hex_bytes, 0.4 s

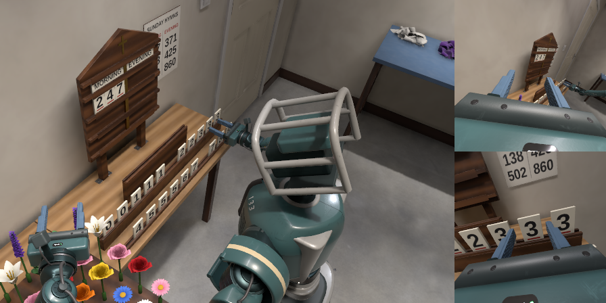R 99 1105 1345, -87 1 49, 49 0 87, 62. L -267 734 545, -23 3 97, 97 0 23, 62. Base. Camera 1212, 9 68 73, 99 -13 0

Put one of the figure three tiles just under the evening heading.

7B97FF92A80280B8126EE8008008008008008006FE800800800
